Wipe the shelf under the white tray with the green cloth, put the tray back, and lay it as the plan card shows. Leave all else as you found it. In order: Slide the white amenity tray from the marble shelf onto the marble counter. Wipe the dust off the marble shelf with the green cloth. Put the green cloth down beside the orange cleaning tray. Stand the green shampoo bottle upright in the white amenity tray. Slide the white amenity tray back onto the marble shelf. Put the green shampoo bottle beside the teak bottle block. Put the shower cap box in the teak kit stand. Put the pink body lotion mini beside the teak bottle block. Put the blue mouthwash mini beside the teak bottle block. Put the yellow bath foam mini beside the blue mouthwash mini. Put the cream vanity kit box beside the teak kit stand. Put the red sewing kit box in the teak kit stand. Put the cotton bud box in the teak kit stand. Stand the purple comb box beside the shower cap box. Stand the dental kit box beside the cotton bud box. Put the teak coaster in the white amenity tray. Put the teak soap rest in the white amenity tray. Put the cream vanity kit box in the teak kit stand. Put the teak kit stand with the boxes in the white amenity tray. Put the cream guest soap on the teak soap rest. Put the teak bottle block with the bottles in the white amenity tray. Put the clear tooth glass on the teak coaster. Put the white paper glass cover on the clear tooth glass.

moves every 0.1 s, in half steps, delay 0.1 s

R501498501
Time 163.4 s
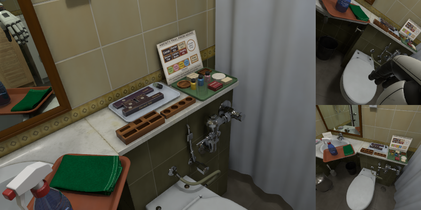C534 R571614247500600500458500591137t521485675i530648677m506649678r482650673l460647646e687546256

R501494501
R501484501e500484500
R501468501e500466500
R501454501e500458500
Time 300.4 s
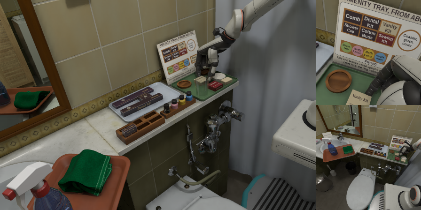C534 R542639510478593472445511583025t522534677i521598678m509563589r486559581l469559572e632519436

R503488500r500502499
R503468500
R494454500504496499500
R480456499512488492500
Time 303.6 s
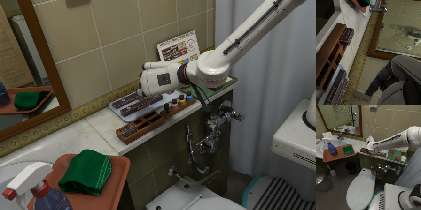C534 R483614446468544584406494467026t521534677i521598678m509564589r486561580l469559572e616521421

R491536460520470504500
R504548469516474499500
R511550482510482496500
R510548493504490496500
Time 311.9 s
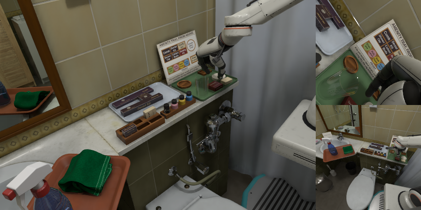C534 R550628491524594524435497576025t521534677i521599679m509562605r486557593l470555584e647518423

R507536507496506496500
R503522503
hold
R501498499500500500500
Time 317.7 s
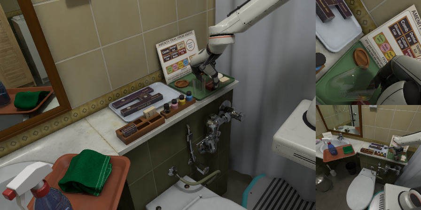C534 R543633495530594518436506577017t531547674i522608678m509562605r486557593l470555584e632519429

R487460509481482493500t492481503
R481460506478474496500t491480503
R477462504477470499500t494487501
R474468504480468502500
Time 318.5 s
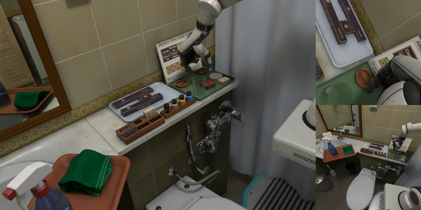C534 R534622496530595506412525541039t522525677i522609678m509562605r486557593l470555584e629519433

R512494513485466498500
R521490514483468496500
R523488511483468496500
R524488508485466498500
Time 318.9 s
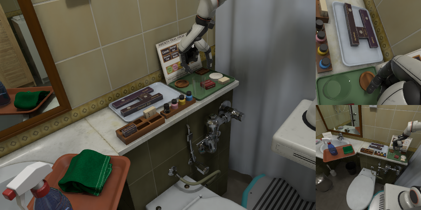C534 R537620499532595503406532510040t521525677i522609678m509562605r486557593l470555584e626520437

R522488507483466499500
R519492507483468502500
R515498505483468505500
R513504499483468508500
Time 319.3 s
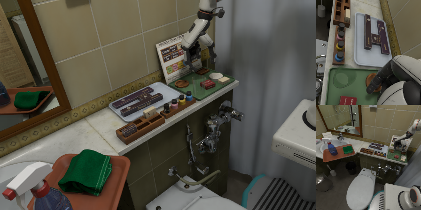C534 R540619501530596501406529482040t521525677i522609678m509562605r486557593l470555584e623521442

R510510499484468509500
R507514499485468511500
R504520499485468513500
R504526496485470516500
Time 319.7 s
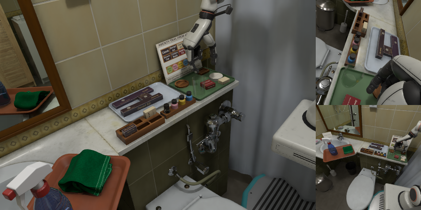C534 R541621501523597498411520459040t521525677i522609678m509562605r486557593l470555584e620523448

R503532495486474518500
R500532494488478516500
R500532494489482512500
R502530496492488510500
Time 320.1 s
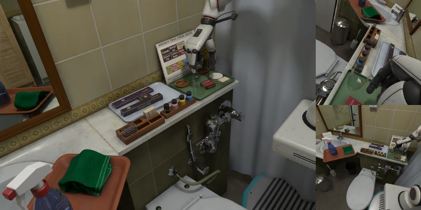C534 R540628499511599492419504441040t521525677i522609678m509562605r486557593l470555584e617526455

R503522497
R501510499
R501500499500500500500
hold
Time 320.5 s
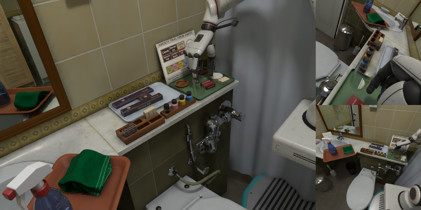C534 R540632499509599489421500438040t521525677i522609678m509562605r486557593l470555584e616527457

R503498500
R503492500
R503478500500502500500
R504474502500506500500
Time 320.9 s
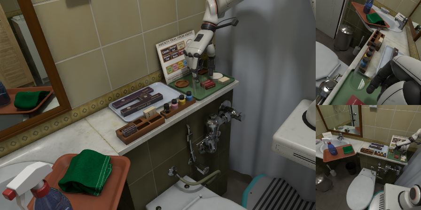C534 R540630499509599489421500438040t521525677i522609678m509562605r486557593l470555584e617527456

R508484503500514500500
R511498503500518500500
R511504503501518501500
R508510503501514501500
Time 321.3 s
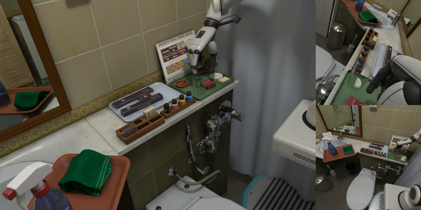C534 R542629500507599488414500449040t521525677i522609678m509562605r486557593l470555584e620525453

R505518503501510501500
R503518500
hold
R501500499500500500500
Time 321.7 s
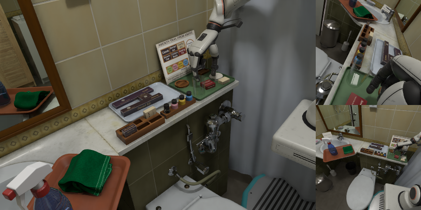C534 R542632500506599488412500452040t521525677i522609678m509562605r486557593l470555584e620525453

hold
R503498500
R503506500
R503522500
R501532499
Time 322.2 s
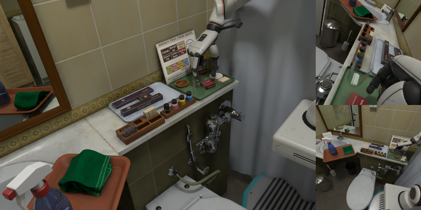C534 R542636500506599488412500452040t521525677i522609678m509562605r486557593l470555584e620525454

R501530499
R501518499
R501506499
hold
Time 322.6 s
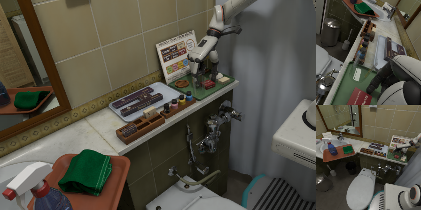C534 R542639500506599488412500452040t521525677i522609678m509562605r486557593l470555584e618526456

hold
hold
hold
R503498497
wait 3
Rt500507500i500495500
hold
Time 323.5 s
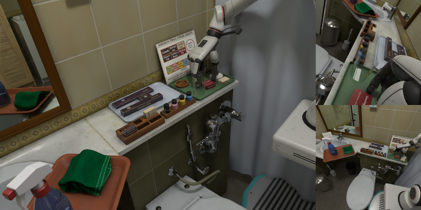C534 R542639500506599488412500452037t521526677i522607678m509562605r486557593l470555584e619526455

Rt500506500i500495500
Rt500504500i500495500
Rt500504500
Ri500495500
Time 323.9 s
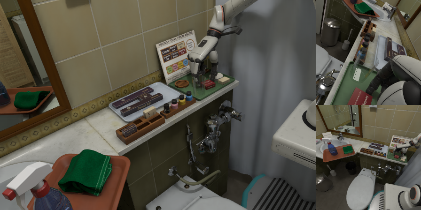C534 R542639500506599488412500452028t521533677i522602678m509562605r486557593l470555584e619526455

Rt500502499i500497499
Rt500506499i500493499m500500497r500500497l501501498
Rt501510498i501490498m500499495r500500496l501501496
Rr500500496
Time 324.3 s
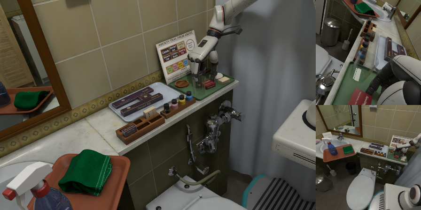C534 R542639500506599488412500452027t521533676i522600678m509562602r486557591l470556582e619526455

Rt501512498i501489498m500500495r500500496l501501496
R501488499t501511498m500500495r500500496l501501497
R501468499m500500496r500501496l501501497
R500448500507502502500m500500496r500501496l500501497
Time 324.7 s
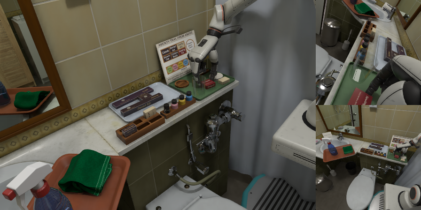C534 R542635500506599489412500452026t521534676i521600678m509561596r486558585l470557577e619526454

R497434503517502507500m500500496r499501496l500500497
R492428500525500510500m500500496r499501496l500501497
R488428492529500511500m500501496l500501497
R482434486533500513500
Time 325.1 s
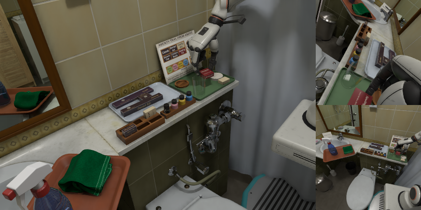C534 R539620501498600508412502453026t521534676i521600678m509562590r486559581l469559573e627521442

R480440481533500513500m500502498r500502498l500501499
R475448472532500514500
R473454467533498516500
R471460464533498516500
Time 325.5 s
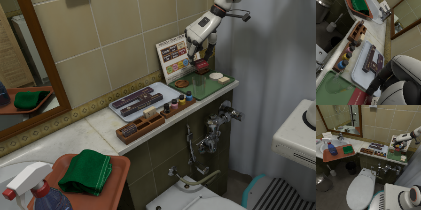C534 R534610497489595530411504454027t521534676i521600678m509564589r486560580l469560572e638518427

R468464459532498517500
R466472456531498520500
R463476450530498521500
R459480445530498521500
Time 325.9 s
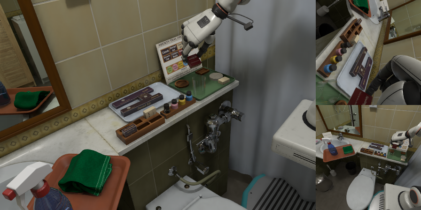C534 R525603488477583551411503454027t521534676i521600678m509564589r486560580l469560572e650519418

R456486442529496523500
R452492435530494524500
R450496429528494526500
R446502422526494525500
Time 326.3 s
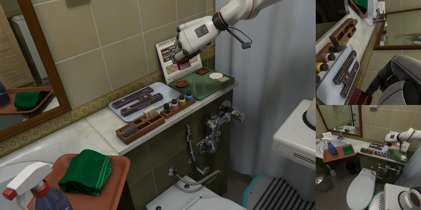C534 R514600476462565566412498452027t521534676i521600678m509564589r486560580l469560572e657520419

R444508416527494524500
R440514409527494524500
R440522406527492524500
R443534409527490521500
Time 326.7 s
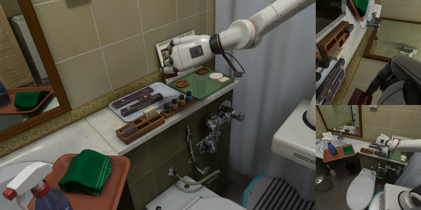C534 R501602458451543576414493449027t521534676i521600678m509564589r486560580l469560572e648518425

R448546412527488518500
R453558418528488513500
R460570426528490510500
R471574438522490507500
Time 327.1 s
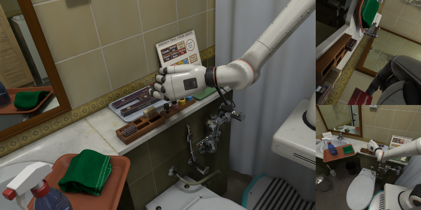C534 R490615439442520579419496442027t521534676i521600678m509564589r486560580l469560572e624520423

R483574451518490502500
R493562468513492499500
R499552484507496499500
R500534494t500511498r499501499
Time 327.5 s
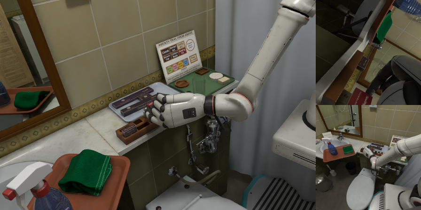C534 R488626433439513578421500438027t521534676i521600678m509564589r486560580l469560572e607525417

R501514499501498499500
hold
hold
R501500501
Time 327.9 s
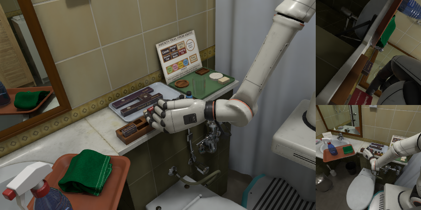C534 R488628432438513578422501438027t521534676i521600678m509564589r485561579l469560572e605526417

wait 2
R503500503
hold
R501500501
hold
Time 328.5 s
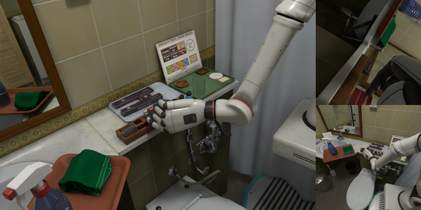C534 R488628433438513578422501438027t521534676i521600678m509564589r485561579l469560572e605526417

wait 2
R501498501497500500500
hold
R503500503497498500500
R504502502
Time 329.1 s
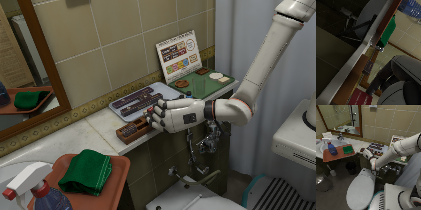C534 R488628433438514577422500438027t521534676i521600678m509564589r485561579l469560572e605526417

R503506500499500501500
R501508501499500501500
R501510501
R501508501
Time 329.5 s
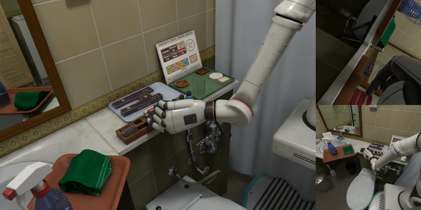C534 R488630433438515577422499437027t521534676i521600678m509564589r485561579l469560572e604526417

R503508500
R503508500
R503510500
R501510501
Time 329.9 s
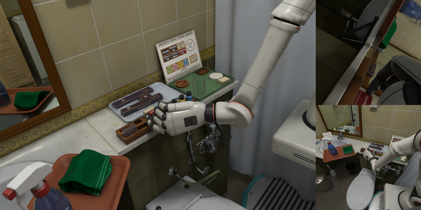C534 R488632433438515577422499437027t521534676i521600678m509564589r485561579l469560572e602527417

R501508501
R500508500
hold
hold
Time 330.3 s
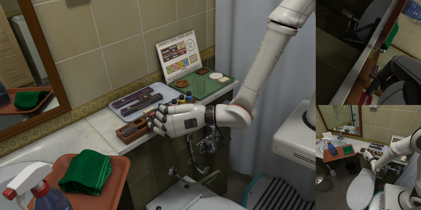C534 R488634433438515577422499437027t521534676i521600678m509564589r485561579l469560572e600528416

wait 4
R503498500
hold
hold
hold
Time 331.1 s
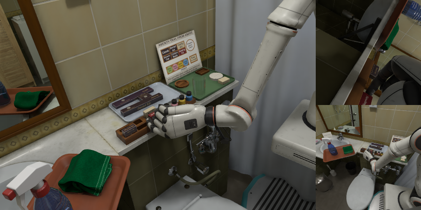C534 R488634433438515577422499437027t521534676i521600678m509564589r485561579l469560572e600528416

Rt500505499i501495499
Rt500501500i500499500
Rt500499500i500501500
Rt500498500i500501500
Rt500498500i500502500
Rt500498500i500503500
Rt500493500i500506500m500499506r500498505l501497503
